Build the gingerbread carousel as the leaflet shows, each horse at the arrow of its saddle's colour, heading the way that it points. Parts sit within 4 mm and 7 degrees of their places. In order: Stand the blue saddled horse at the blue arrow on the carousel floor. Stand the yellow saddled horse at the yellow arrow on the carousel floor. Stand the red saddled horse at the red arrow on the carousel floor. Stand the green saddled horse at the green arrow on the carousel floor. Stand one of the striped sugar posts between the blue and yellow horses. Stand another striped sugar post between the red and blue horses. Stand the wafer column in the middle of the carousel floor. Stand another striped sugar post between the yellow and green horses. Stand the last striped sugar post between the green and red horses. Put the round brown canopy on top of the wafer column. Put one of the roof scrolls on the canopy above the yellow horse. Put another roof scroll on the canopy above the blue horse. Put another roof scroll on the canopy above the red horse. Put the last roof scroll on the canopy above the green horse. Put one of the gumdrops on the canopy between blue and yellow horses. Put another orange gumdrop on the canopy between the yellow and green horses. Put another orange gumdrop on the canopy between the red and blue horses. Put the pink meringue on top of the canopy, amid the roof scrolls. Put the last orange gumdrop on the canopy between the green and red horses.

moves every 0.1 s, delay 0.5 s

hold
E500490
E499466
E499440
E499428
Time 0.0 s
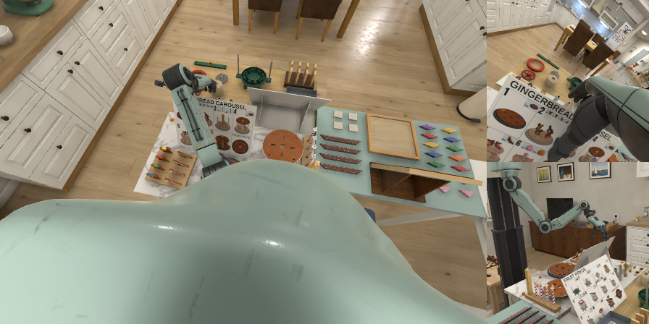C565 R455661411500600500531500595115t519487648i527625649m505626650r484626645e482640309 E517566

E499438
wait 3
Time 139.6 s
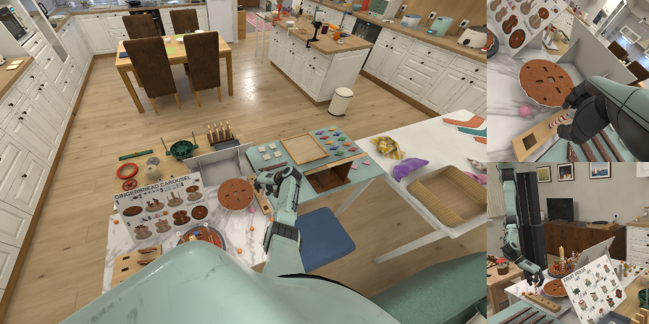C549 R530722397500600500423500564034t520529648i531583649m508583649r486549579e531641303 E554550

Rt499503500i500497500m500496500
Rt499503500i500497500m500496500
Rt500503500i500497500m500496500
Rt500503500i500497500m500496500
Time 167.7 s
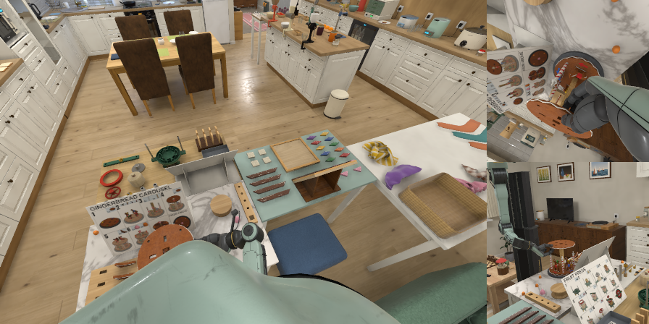C549 R448692315402484490485599492003t519552647i530574649m508575648r486552567e512660234 E554550

R503502498
R504502498500500502500
R502505499501500503500
R500508500501500503500
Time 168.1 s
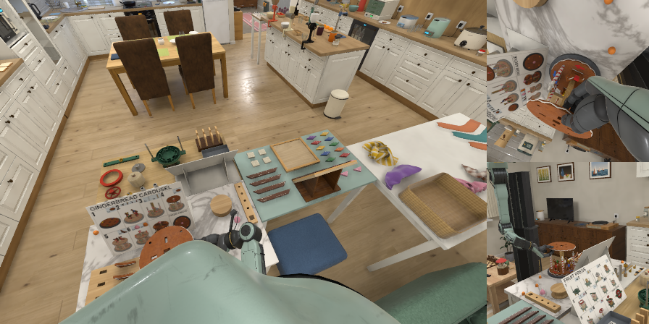C549 R448696316401488491489599491003t519552647i530574649m508575648r486552567e512660235 E554550

R499511500502500504500
R499514501502501505500
R499515501501501504500
R499512500501500503500
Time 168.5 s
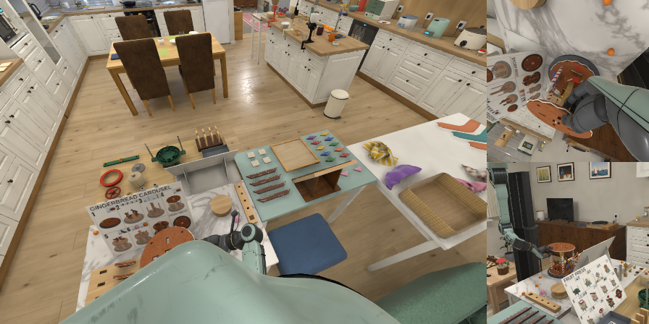C549 R449697315401486491487599491003t519552647i530574649m508575648r486552567e512660234 E554550

R500506499t507531483
R500502499
hold
hold
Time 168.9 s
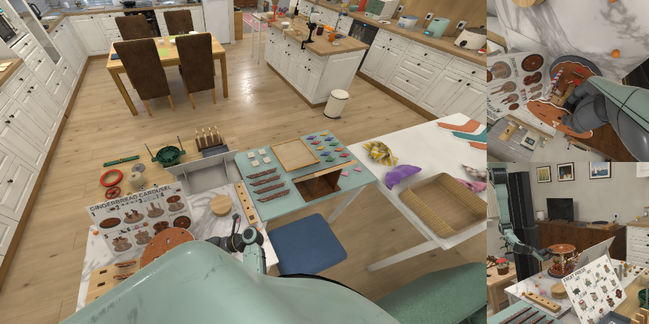C549 R449703315402481491482598494003t519552647i530574649m508575648r486552567e512660236 E554550

hold
hold
hold
R501501501
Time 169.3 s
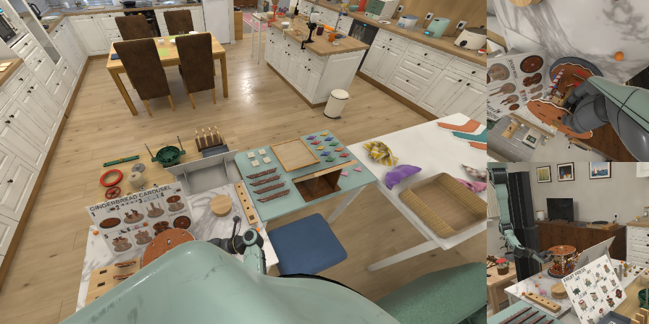C549 R449705315403480490480598495003t520552647i530574649m508575648r486552567e511660236 E554550

R501503501501499501500
R501505501
R500505500
R500506500
R500506500
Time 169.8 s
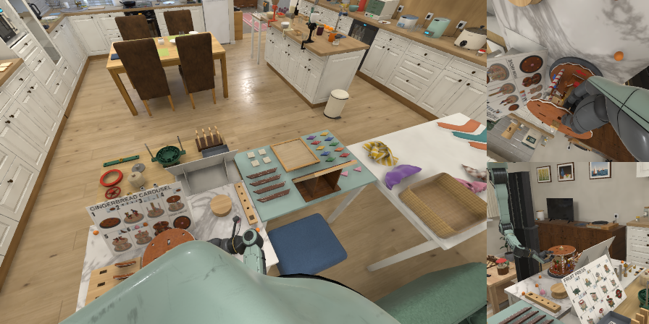C549 R449705315403480490480598495003t520552647i530574649m508575648r486552567e511660236 E554550

R500506500
R500506500
R500506500
R500506500
